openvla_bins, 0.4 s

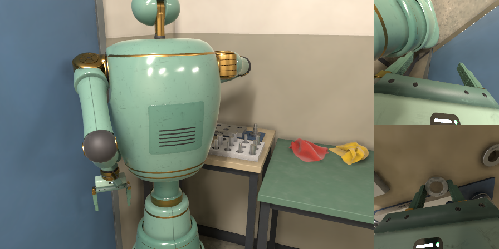R 34 15 1702, 0 95 32, -88 -15 45, 52. L -286 309 1208, 0 95 31, -95 10 -29, 110. Base. Camera 1448, 0 -95 -31

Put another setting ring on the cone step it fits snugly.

200 107 117 127 134 130 98 128 128 128 128 128 128 255 128 128 128
